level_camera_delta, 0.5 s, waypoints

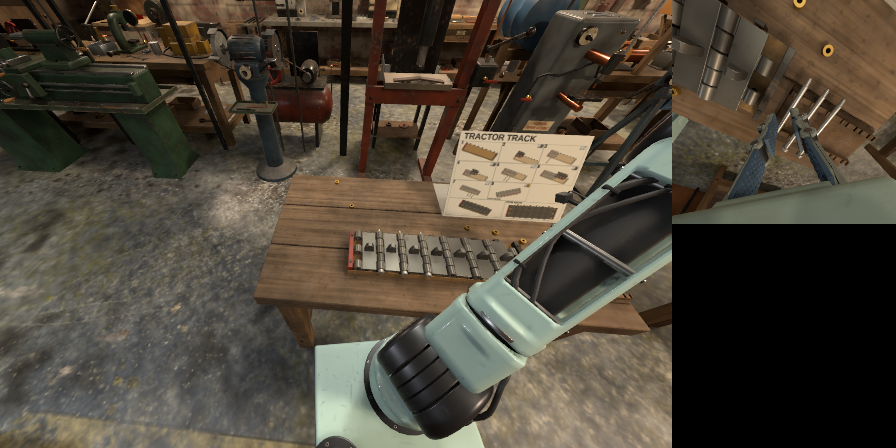R 615 549 327, 5 100 -7, 77 1 64, 24. Base. Camera 641, 0 77 64, 100 0 0

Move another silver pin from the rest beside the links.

R567507479491564496500 B500500500
